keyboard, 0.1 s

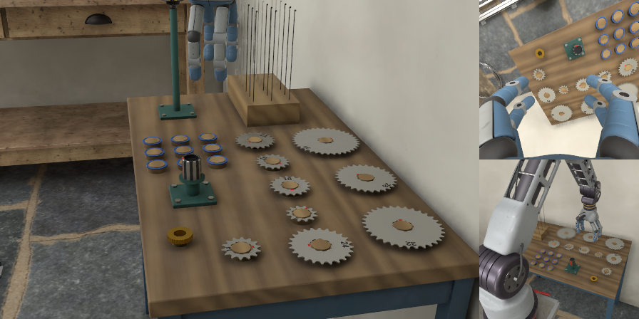R -35 240 870, 0 100 0, 13 0 99, 90, tips 18 -56 147, 18 51 147, -18 51 147, -18 -51 147. Base. Camera 519, 1 42 91, 100 -1 0

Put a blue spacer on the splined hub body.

> a3 f1 w10 e3 x16 thumb 0 2 0 index 0 -4 0 middle 0 -4 0 ring 0 4 0
